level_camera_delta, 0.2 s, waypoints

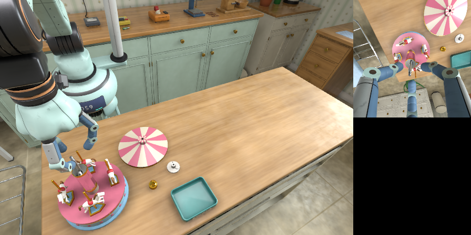R -206 333 220, 0 100 -1, 94 -1 -34, 42, tips 0 -29 147, 24 15 146, -25 14 146. Base. Camera 548, 2 71 70, 100 -3 0

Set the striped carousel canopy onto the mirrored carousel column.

R516493526500486500502t500499500i501501500m499501500 B500500500
